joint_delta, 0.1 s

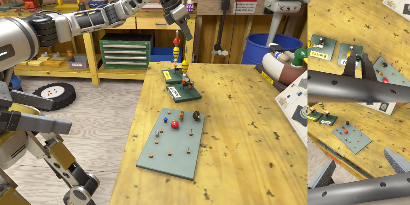R joints 50 44 -18 140 -103 88 9, 378 -102 280, 51 64 -58, 84 -52 16, 110. L joints 85 70 -57 95 -115 100 48, 497 464 269, 42 26 -87, 53 -85 0, 13. Torso joints 380. Base. Camera 654 -317 505, -30 77 -56, 94 35 -1

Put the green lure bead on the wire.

L485521500497498484501496 B500500500
